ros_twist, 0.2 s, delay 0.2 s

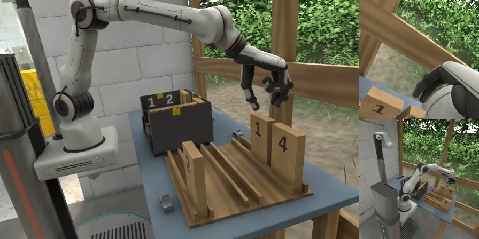R 686 -360 273, 10 -1 -99, 98 -18 11, 43, tips 22 34 176, 34 98 178, 9 99 178, -14 57 94, -31 56 85. Base. Camera 264 -945 475, 22 92 -32, 96 -26 -11

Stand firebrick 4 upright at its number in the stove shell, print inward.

twist: {linear: {x: 0.019, y: -0.100, z: -0.043}, angular: {x: 0.00, y: -0.05, z: 0.15}}
gripper: {position: 0.042}
thumb: {thumb_x: 0.000, thumb_y: 0.000, thumb_z: 0.000}
index: {index_x: 0.000, index_y: 0.000, index_z: 0.000}
middle: {middle_x: 0.000, middle_y: 0.000, middle_z: 0.000}
ring: {ring_x: 0.000, ring_y: 0.000, ring_z: 0.000}
little: {little_x: 0.000, little_y: 0.000, little_z: 0.000}
cmd_vel: {linear: {x: 0.000, y: 0.000}, angular: {z: 0.00}}
